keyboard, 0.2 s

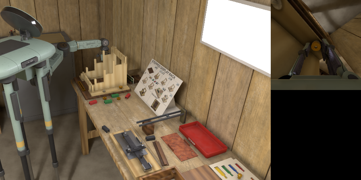R -219 993 2162, 8 99 -10, 28 7 96, 35. Base. Camera 1051, 2 48 88, 100 -4 0

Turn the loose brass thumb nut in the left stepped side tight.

> r1 k2 q18 j2
